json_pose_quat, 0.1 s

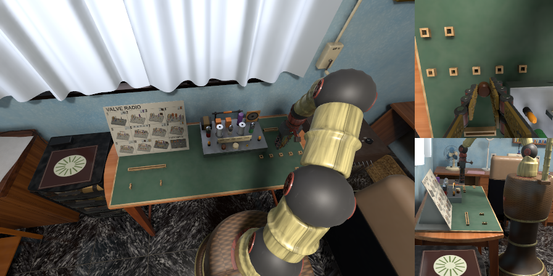R 500 -360 99, 0 -1 -100, 11 99 -1, 24. Base. Camera 48 170 959, 56 -13 -82, -23 -97 0
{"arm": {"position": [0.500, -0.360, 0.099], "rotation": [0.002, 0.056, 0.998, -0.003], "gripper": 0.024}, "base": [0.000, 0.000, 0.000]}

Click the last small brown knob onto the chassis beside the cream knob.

{"arm": {"position": [0.508, -0.305, 0.112], "rotation": [0.000, 0.056, 0.998, 0.002], "gripper": 0.016}}
